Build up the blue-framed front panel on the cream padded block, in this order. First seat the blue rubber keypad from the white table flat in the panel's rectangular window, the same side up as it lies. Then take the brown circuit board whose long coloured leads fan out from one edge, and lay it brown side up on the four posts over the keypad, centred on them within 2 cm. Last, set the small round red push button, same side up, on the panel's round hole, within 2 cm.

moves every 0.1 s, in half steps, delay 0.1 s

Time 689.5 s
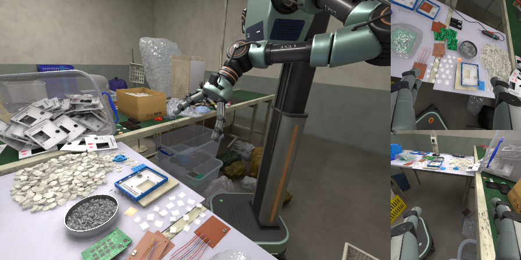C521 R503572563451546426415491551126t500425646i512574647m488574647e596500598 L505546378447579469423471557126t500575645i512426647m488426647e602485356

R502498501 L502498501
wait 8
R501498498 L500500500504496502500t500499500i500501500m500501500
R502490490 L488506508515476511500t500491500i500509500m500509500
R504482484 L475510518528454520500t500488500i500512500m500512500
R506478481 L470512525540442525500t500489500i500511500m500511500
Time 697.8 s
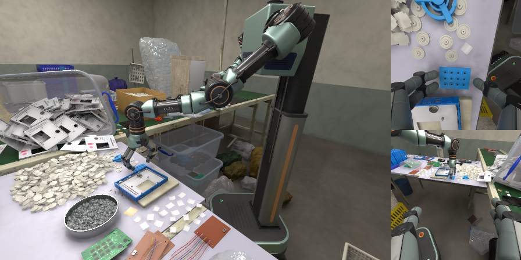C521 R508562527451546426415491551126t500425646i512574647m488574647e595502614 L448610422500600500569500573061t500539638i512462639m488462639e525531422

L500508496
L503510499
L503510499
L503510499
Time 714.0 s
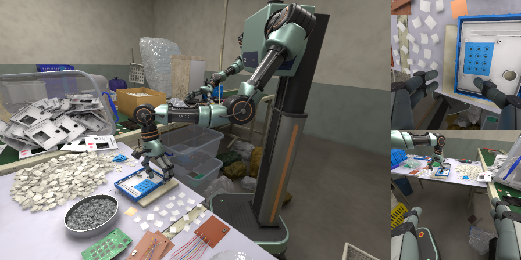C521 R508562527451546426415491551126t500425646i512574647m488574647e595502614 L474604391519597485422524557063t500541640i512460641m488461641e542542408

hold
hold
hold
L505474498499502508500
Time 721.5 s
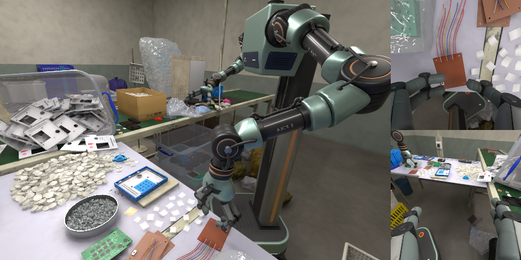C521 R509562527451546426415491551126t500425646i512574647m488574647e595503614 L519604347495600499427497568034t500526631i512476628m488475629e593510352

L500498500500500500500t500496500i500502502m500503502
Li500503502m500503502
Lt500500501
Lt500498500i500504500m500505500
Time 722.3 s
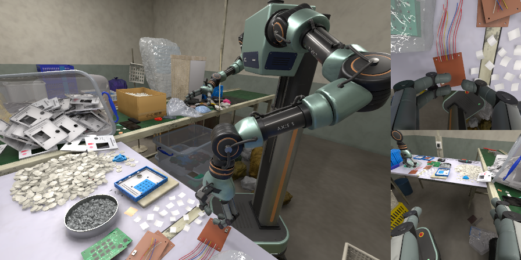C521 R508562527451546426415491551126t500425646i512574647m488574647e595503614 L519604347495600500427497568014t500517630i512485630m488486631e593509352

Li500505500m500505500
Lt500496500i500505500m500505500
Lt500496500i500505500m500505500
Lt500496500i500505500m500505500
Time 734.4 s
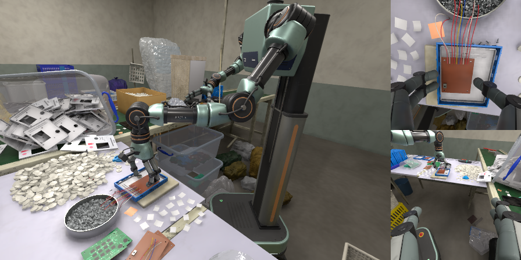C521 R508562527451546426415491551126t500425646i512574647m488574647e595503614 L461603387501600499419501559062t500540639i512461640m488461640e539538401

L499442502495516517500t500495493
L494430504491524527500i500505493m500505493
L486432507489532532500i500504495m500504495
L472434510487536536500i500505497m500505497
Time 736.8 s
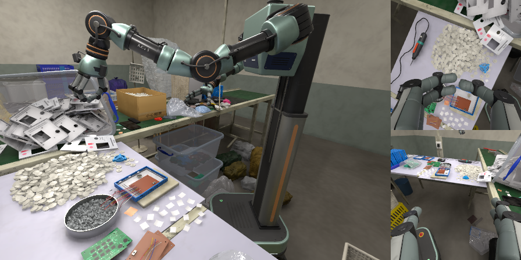C521 R508562527451546426415491551126t500425646i512574647m488574647e595502614 L414539402466594500536513592001t500513630i512494631m488494631e509508411

R503502499e500506500 L503502499t500495499
R503510499e500516500 L503512499t500495499e500514500
R502520501e500524500 L503522499t500497497i500503498m500503498e500524500
R502530501e498532499 L503530499t500493495i500507496m500507496e500532500
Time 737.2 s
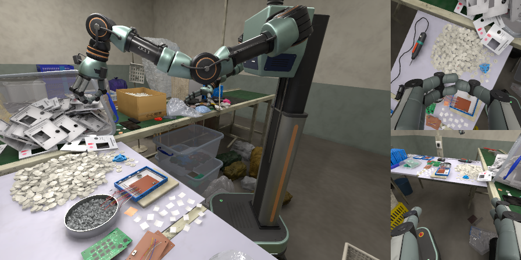C521 R508564527451546426415491551126t500425646i512574647m488574647e595504614 L414541402466594500536513592000t500507630i512496631m488496631e510509411

R502540501e503546497 L503538499t500488491i500511493m500511493e500540500
R503546499e513560490 L503546499e500544500
R503550499e518568483 L503550499t500494496i500505497m500505497e502544501
R503550499e514564486 L503550499t500499500i500501500m500501500e500546500
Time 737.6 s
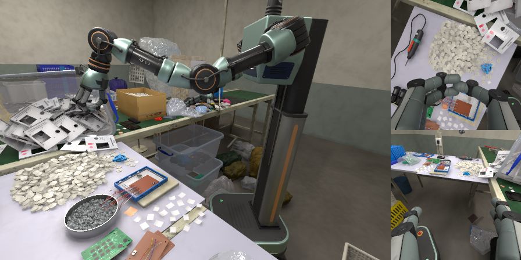C521 R508573527451546426415491551126t500425646i512574647m488574647e597513613 L414550402466594500536513592000t500504627i512499628m488499629e510517411

R502540501e501546498 L503542499t500503501i500498501m500498501e500542500
R502540501e500542500 L503540499t500503501i500497501m500497501e500540500
R502538501e497538503 L503538499m500498500e500540500
R503538499e497542501 L503538499i500499500m500499500e498540499
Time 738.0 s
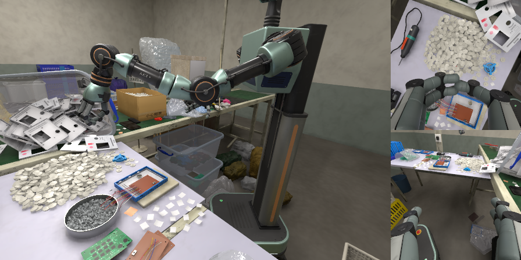C521 R508583528451546426415491551126t500425646i512574647m488574647e598524612 L414560402466594500536513592000t500507628i512497630m488497630e510527411

R503540499e501546498 L503540499t500500501e500540500
R503540499e501544498 L503540499t500499500e500540500
R502540501e500544500 L503540499t500494497i500505498m500505498e500542500
R502538501e497542501 L503538499t500493496i500506497m500506497e498540499
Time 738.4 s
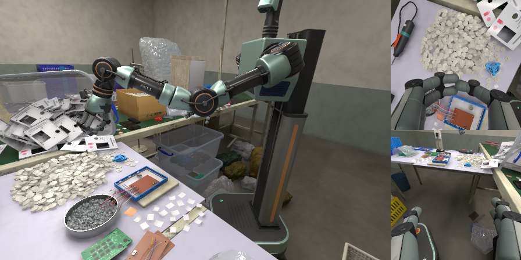C521 R508592527451546426415491551126t500425646i512574647m488574647e598534612 L414569402466594500536513592000t500507628i512496630m488496630e510536411

R502538501e497540501 L503538499t500498499i500503499m500503499e498540499
R503538499e501544498 L503538499t500501501i500499501m500499501e500538500
R503538499e501544498 L501538498e497540501
R502540501e501544498 L503540499m500499500e499540502
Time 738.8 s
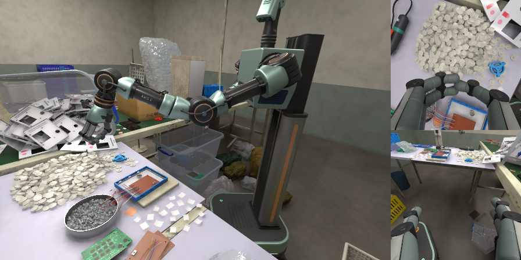C521 R508601527451546426415491551126t500425646i512574647m488574647e598542612 L414578402466594500536513592000t500506628i512497630m488497630e510545411

R502536501e497538503 L503536499e499538502
R502538501e497540501 L503538499i500501499m500501499e499540502
R503538499e501544498 L500538500e499540502
R503540499e500544500 L502540501e499540502
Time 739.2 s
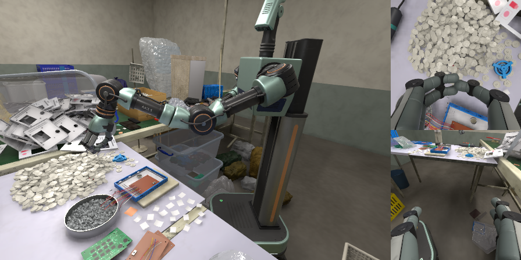C521 R508609527451546426415491551126t500425646i512574647m488574647e598551612 L414586402466594500536513592000t500506629i512497630m488497630e510553411

R503540499e498544499 L503540499e499542502
R502540501e497542501 L503540499e500542500
R502538501e498542499 L503538499e500540500
R502536501e497538503 L503536499e499538502
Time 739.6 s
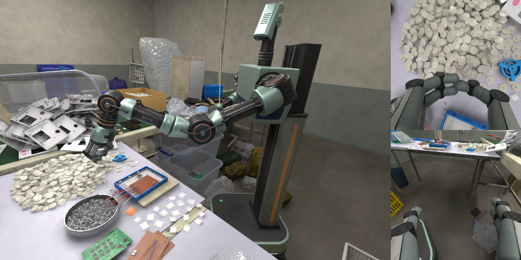C521 R508618527451546426415491551126t500425646i512574647m488574647e598560612 L414595402466594500536513592000t500506629i512497630m488497630e510562411

R503530499e487526510 L503530499e497536501
R503522499e481512516 L501522498e496530500
R500512500e485506509 L500512500e497518501
hold
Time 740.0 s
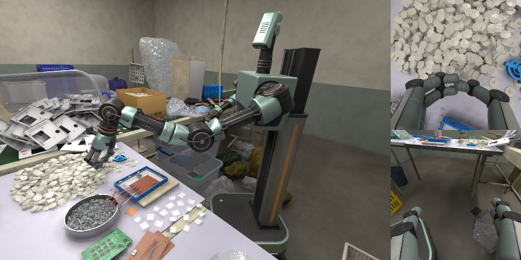C521 R508625527451546426415491551126t500425646i512574647m488574647e596565614 L414601402466594500536513592000t500506629i512497630m488497630e510570411

hold
hold
hold
R502500501 L483510499
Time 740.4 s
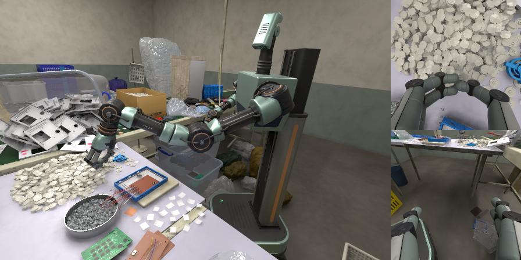C521 R508625527451546426415491551126t500425646i512574647m488574647e595565614 L414601402466594500536513592000t500506629i512497630m488497630e509571411

L463520500
L453528498499500502500
L457532495500500506500
L470530494501500509500
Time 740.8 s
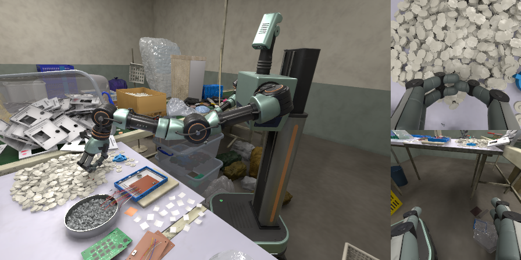C521 R508625527451546426415491551126t500425646i512574647m488574647e595565614 L406606402466594500536514592000t500506629i512497630m488497630e506562412

L479526494500500511500
L483520495500500511500
L482514497499500513500t500495496i500506497m500507497
L482506497501500513500t500489493i500511494m500511494
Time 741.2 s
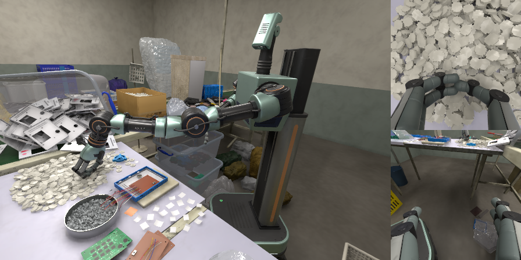C521 R508625527451546426415491551126t500425646i512574647m488574647e595565614 L401611402459591500535516592000t500506628i512497630m488497630e504557412

L484504498501500513500t500487491i500513493m500513493
L492502499i500511493m500510493
L504502502499500502500m500510494
L516502504500500494500i500511493
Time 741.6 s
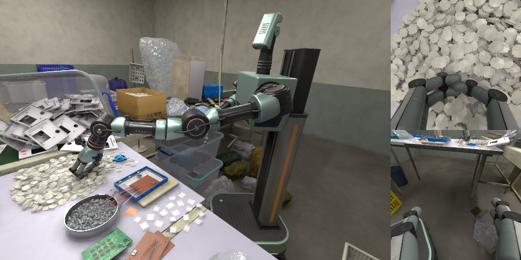C521 R508625527451546426415491551126t500425646i512574647m488574647e595565614 L398612401453588500534518592000t500503626i512500629m488502628e504558411

L526502506501500487500
L532498507500500485500t500490493
L535498504499500487500
L535500504498500488500
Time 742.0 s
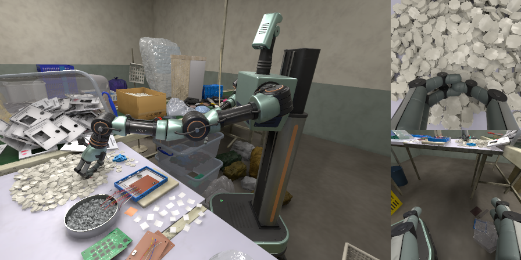C521 R508625527451546426415491551126t500425646i512574647m488574647e595565614 L403612403461592500535515592000t500502626i512501629m488503628e505560412

L535500504499500491500
L535500504500500494500
L533500503
L532498502
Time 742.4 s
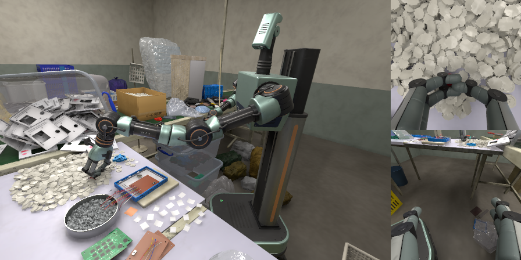C521 R508625527451546426415491551126t500425646i512574647m488574647e595565614 L409613403466594500536514592000t500502626i512501629m488503628e508568412

L529498503
L521492502
L513488501
L507488499
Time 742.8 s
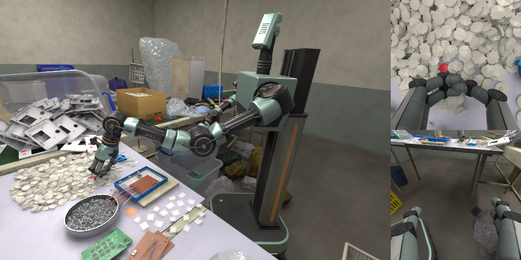C521 R508625527451546426415491551126t500425646i512574647m488574647e595565614 L415612404466594500536513592000t500502626i512501629m488503628e512576412

hold
hold
hold
hold
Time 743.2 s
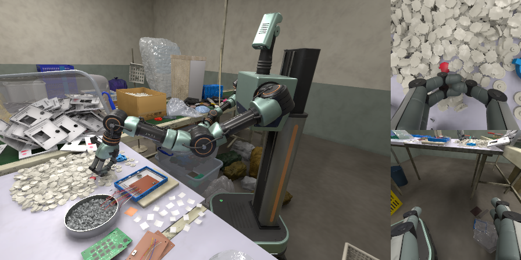C521 R508625527451546426415491551126t500425646i512574647m488574647e595565614 L416611404466594500536513592000t500502626i512501629m488503628e512576412

hold
Lt500504504i500495502m500493503
Lt500505503
Li500495501m500493502
Lt500502500i500499499m500496500
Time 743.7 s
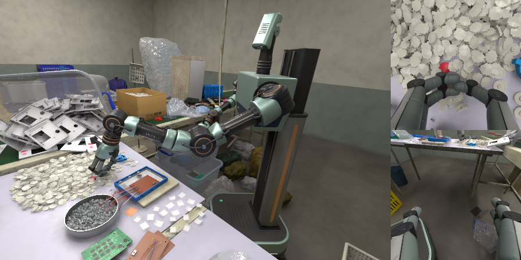C521 R508625527451546426415491551126t500425646i512574647m488574647e595565614 L416611404466594500536513592000t500504628i512497630m488500630e512576412

Lt500502501i500499500
Lt500501500i500501500
Lt500500501
Lt500499500m500501500
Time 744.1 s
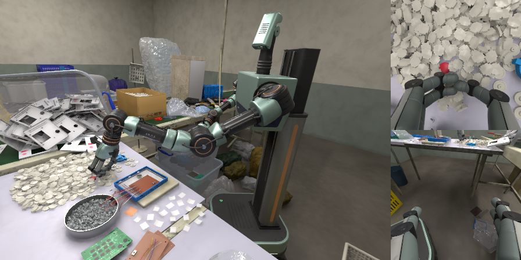C521 R508625527451546426415491551126t500425646i512574647m488574647e595565614 L415611404466594500536513592000t500506628i512496630m488496630e512576412

Lt500499500
hold
hold
Li500501499
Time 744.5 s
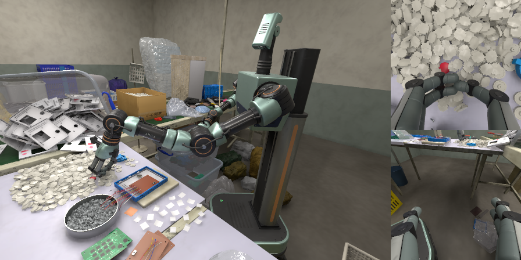C521 R508625527451546426415491551126t500425646i512574647m488574647e595565614 L415611404466594500536513592000t500506628i512497630m488496630e512576412

Lt500499500m500501499
hold
hold
Lm500502500
hold
hold
hold
Lm500501499
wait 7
Lt500499500
hold
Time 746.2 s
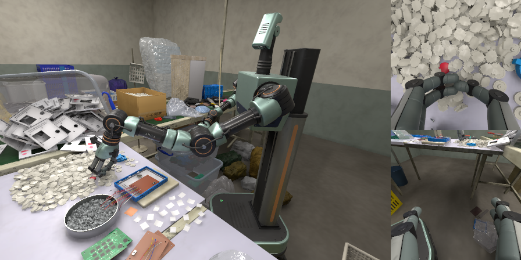C521 R508625527451546426415491551126t500425646i512574647m488574647e595565614 L415611404466594500536513592000t500505629i512497630m488497630e512576412

hold
hold
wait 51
L485502489
L468506478t500505500i500495500m500495500
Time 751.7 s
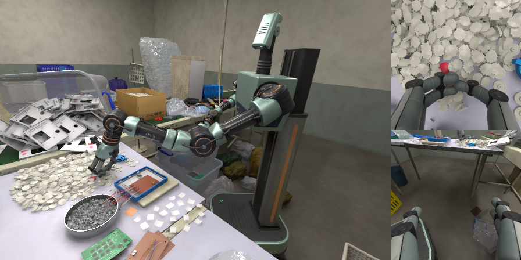C521 R508625527451546426415491551126t500425646i512574647m488574647e595565614 L415611404466594500536513592000t500505629i512496630m488497631e512576412

L458506481t500513502i500488500m500486500
L461504489t500516502i500485500
L476500496t500515502i500484501m500484501
L490498498t500510501m500488501
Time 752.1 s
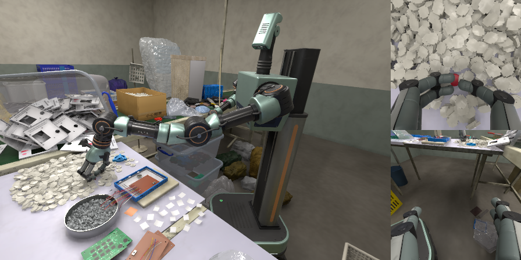C521 R508625527451546426415491551126t500425646i512574647m488574647e595565614 L407613401467594500536513592011t500515630i512488630m488487630e506562411

L498500499m500493500
Lt500504500i500497500m500495500
Lt500502499
L503502499t500502498
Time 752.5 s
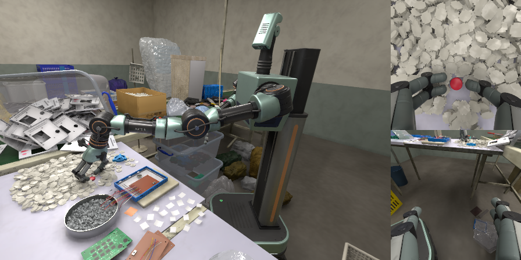C521 R508625527451546426415491551126t500425646i512574647m488574647e595565614 L406613401466594500536513592030t500525631i512477631m488477631e504558411

Lt500501498
hold
L503500499
L503502499t500499500
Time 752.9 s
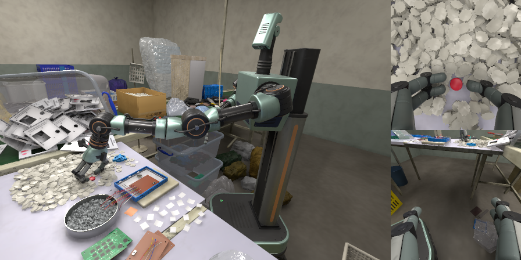C521 R508625527451546426415491551126t500425646i512574647m488574647e595565614 L406613401466594500536513592033t500526628i512477631m488476631e504557411

hold
Lt500499501
hold
Lm500501500
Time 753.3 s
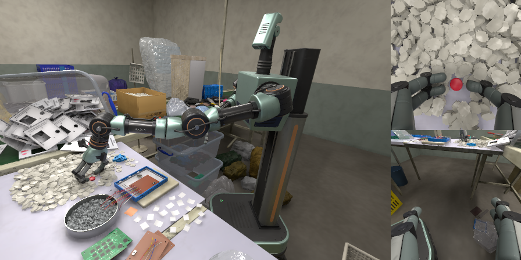C521 R508625527451546426415491551126t500425646i512574647m488574647e595565614 L406613401466594500536513592032t500525628i512477631m488475631e504557411

hold
Lt500500501
hold
hold
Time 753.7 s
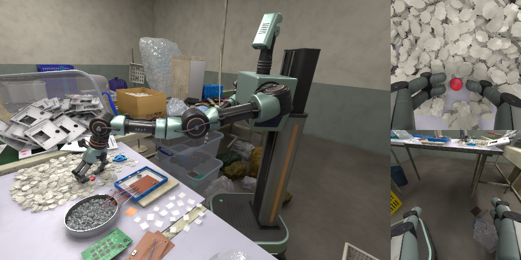C521 R508625527451546426415491551126t500425646i512574647m488574647e595565614 L406613401466594500536513592031t500525629i512477631m488476630e504557411

Lt500499501
hold
hold
hold
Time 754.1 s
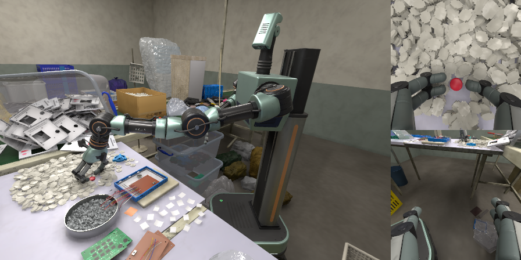C521 R508625527451546426415491551126t500425646i512574647m488574647e595565614 L406613401466594500536513592031t500524630i512477631m488476630e504557411

hold
hold
hold
Lt500501500m500501501
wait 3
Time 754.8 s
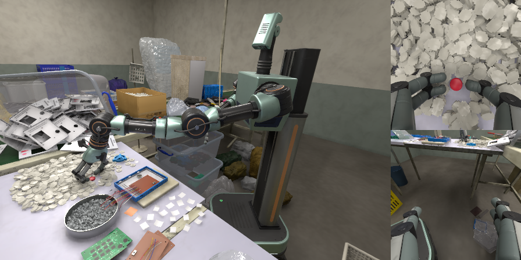C521 R508625527451546426415491551126t500425646i512574647m488574647e595565614 L406613401466594500536513592031t500525630i512477631m488477631e504557411

hold
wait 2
Lt500500499m500500499
hold
hold
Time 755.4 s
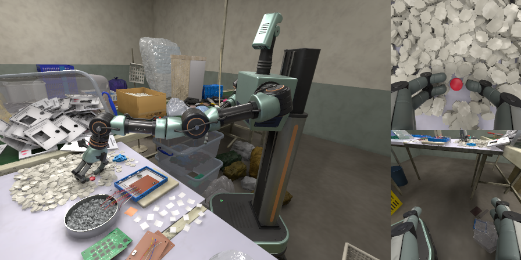C521 R508625527451546426415491551126t500425646i512574647m488574647e595565614 L406613400466594500536513592031t500525630i512477631m488477631e504557411

hold
hold
Lt500500501
Lm500499501
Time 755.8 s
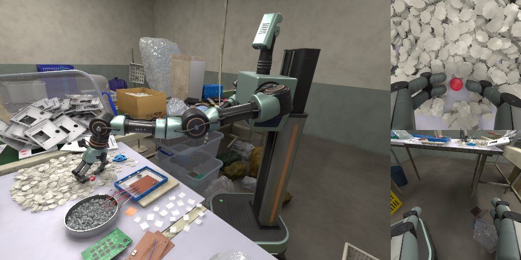C521 R508625527451546426415491551126t500425646i512574647m488574647e595565614 L406614401466594500536513592031t500525629i512477631m488477630e504557411

hold
hold
hold
hold
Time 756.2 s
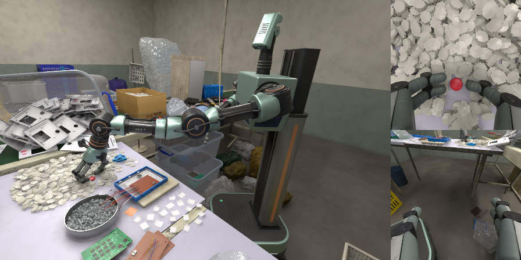C521 R508625527451546426415491551126t500425646i512574647m488574647e595565614 L406613401466594500536513592031t500525629i512477631m488476631e504557411

hold
hold
hold
hold
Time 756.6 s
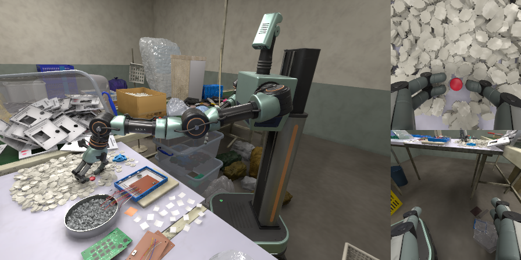C521 R508625527451546426415491551126t500425646i512574647m488574647e595565614 L406614401466594500536513592031t500524629i512477631m488476631e504557411

hold
hold
hold
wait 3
Lt500501501
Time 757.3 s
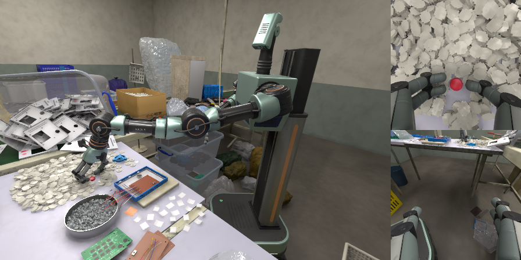C521 R508625527451546426415491551126t500425646i512574647m488574647e595565614 L406614401466594500536513592031t500524629i512477631m488476631e504557411

hold
hold
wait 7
Lt500500501
hold
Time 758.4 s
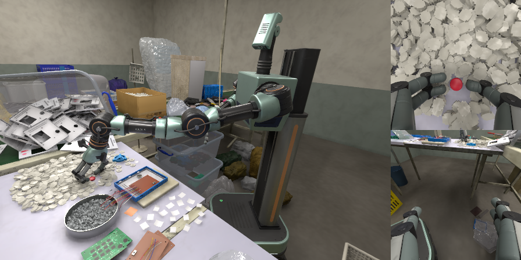C521 R508625527451546426415491551126t500425646i512574647m488574647e595565614 L406613401466594500536513592031t500525630i512477631m488476631e504557411

Lt500499500
hold
Lt500500499
hold
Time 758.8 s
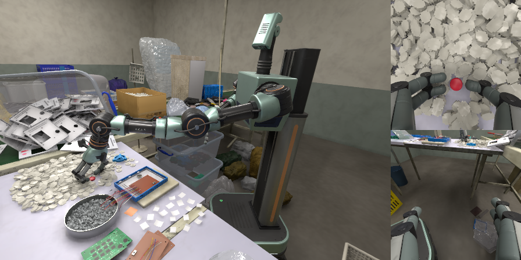C521 R508625527451546426415491551126t500425646i512574647m488574647e595565614 L406613401466594500536513592030t500524630i512477631m488476631e504557411

Lt500501500
hold
hold
hold
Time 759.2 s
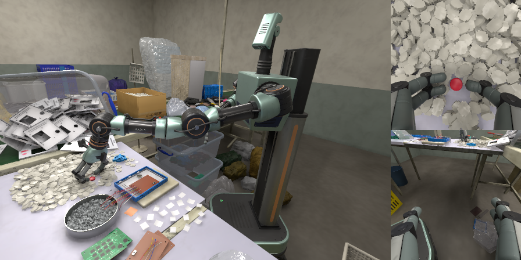C521 R508625527451546426415491551126t500425646i512574647m488574647e595565614 L406614401466594500536513592031t500525629i512477631m488476631e504557411

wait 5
Lt500500501m500500499
hold
hold
hold
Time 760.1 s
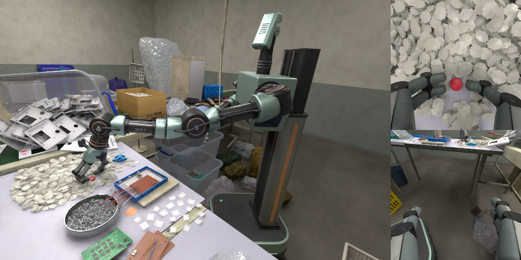C521 R508625527451546426415491551126t500425646i512574647m488574647e595565614 L406614401466594500536513592031t500524630i512477631m488477630e504557411

Lt500501501m500500501
hold
hold
hold
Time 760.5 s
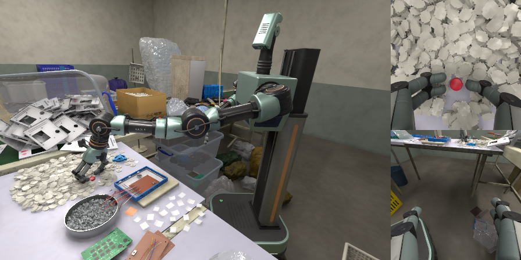C521 R508625527451546426415491551126t500425646i512574647m488574647e595565614 L406613401466594500536513592031t500525630i512477631m488476630e504557411

Lt500501500
hold
L503502499t500510500i500492500m500491501
L500506500501500503500t500516507i500487507m500484508
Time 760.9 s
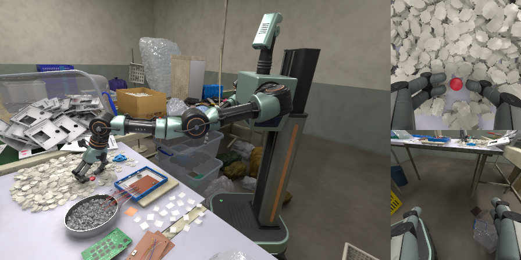C521 R508625527451546426415491551126t500425646i512574647m488574647e595565614 L406613401466594500536513592031t500525630i512477631m488477630e504557411

L500506500t500519509m500482509
L503506499502500501500t500517508i500491506m500481509
L503512497503500499500t500512505i500495503m500486505
L503514497503500499500t500507502i500498501
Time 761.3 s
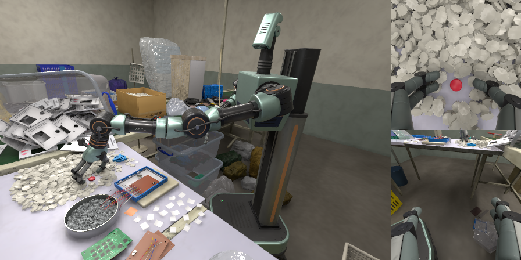C521 R509625528451546426415491551126t500425646i512574647m488574647e595565614 L405612401465594501536513592061t500540636i512464637m488460639e504557411

L503514497t500502500m500496501
L506512496501502498500t500498498m500500501
L503508497t500495498m500502500
L501504498500500500500t500495499m500504499
